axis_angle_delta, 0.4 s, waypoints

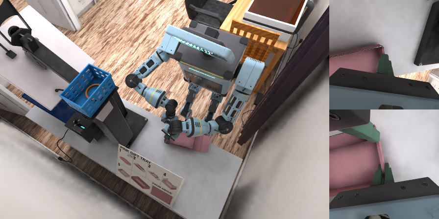R 411 -96 788, 46 9 -88, 22 -98 1, 6. L 478 -76 824, 13 -34 -93, -14 -94 32, 0. Base. Camera 882 226 2178, -38 -27 -88, -49 87 -6

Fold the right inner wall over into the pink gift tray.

right position: -0.1 -0.2 0.0; rotation: -0.01 -0.01 -1.00 0.5; gripper: 0.7
left position: -0.2 0.8 1.1; rotation: 1.00 -0.08 0.00 1.5
base: 0.0 0.0 0.0
